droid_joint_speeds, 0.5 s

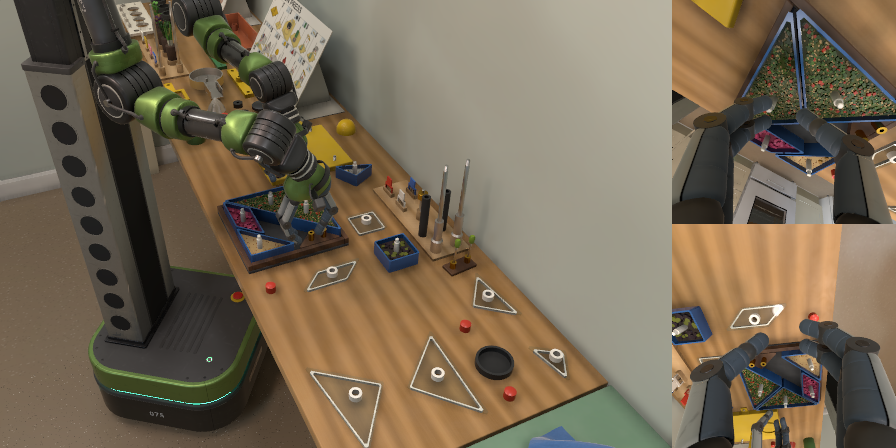R joints 21 5 93 32 -76 122, 518 -335 971, -3 -2 -100, -82 -58 3, 32, tips 0 -25 146, 12 24 147, -12 24 146. L joints -43 2 86 -7 -57 -157, 395 -76 905, -17 -2 -99, 90 -40 -15, 25, tips 0 22 146, 12 -21 147, -12 -20 147. Torso joints 818. Base. Camera 769 -1292 1774, -16 77 -62, 98 20 0

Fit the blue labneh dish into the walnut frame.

[0.00, 0.00, 0.00, 0.00, 0.00, 0.00, 0.75, 0.000, 0.000, 0.000, 0.000, 0.000, 0.000, 0.000, 0.000, 0.000, 0.54, 0.09, -0.12, -0.04, 0.06, -0.09, 0.80, 0.000, 0.000, 0.000, 0.000, 0.000, 0.000, 0.000, 0.000, 0.000, 0.000, 0.000, 0.000, 0.000]
